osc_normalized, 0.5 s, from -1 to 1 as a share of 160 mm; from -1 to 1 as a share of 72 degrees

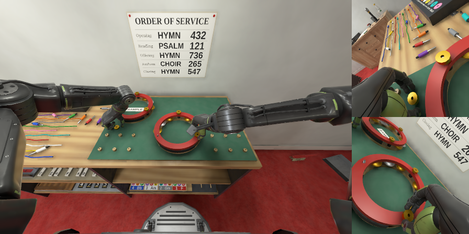R 411 -96 87, 0 1 -100, 95 32 0, 18, tips 15 31 124, 24 63 124, 6 65 126, -10 43 56, -22 42 51. L 505 317 30, -1 0 -100, 19 -98 0, 38, tips 15 -20 124, 24 -73 125, 6 -73 125, -10 -40 66, -21 -39 59. Base. Head 0 46. Camera 104 0 515, 70 0 -72, 0 -100 0

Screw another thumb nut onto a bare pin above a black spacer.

[0.002, 0.001, 0.027, -0.004, -0.003, 0.272, 0.92, -0.006, -0.004, 0.004, 0.000, 0.000, 0.000, 0.000, 0.000, 0.000, 0.000, 0.000, 0.000, 0.000, 0.000, 0.000, 0.000, 0.000, 0.000, 0.000, 0.000, 0.000, 0.21, 0.000, 0.000, 0.000, 0.000, 0.000, 0.000, 0.000, 0.000, 0.000, 0.000, 0.000, 0.000, 0.000, 0.000, 0.000, 0.000, 0.000, 0.000, 0.000, 0.000]
